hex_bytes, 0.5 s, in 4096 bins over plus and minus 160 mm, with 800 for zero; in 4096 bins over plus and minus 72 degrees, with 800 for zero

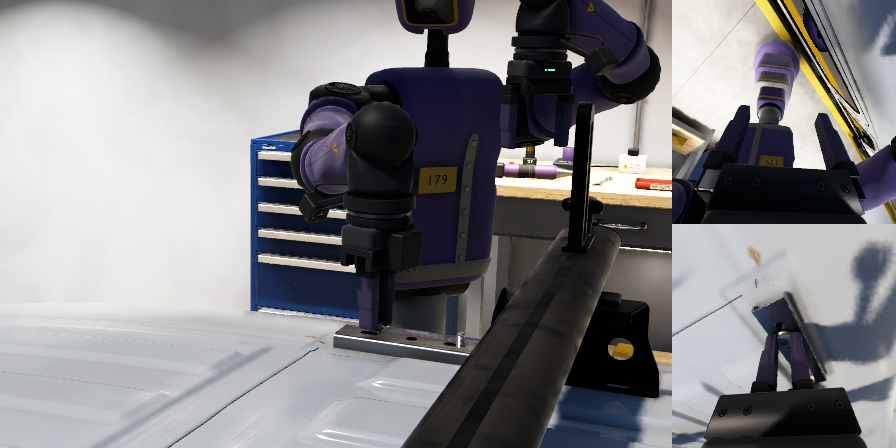R 44 259 841, 0 100 0, 65 0 76, 12. L 246 104 1082, 0 100 0, -91 0 -41, 68. Camera 1295, 0 20 98, 100 -2 0

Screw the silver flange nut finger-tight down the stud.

7FF8058037FD8027E799F8027FB800800800800000
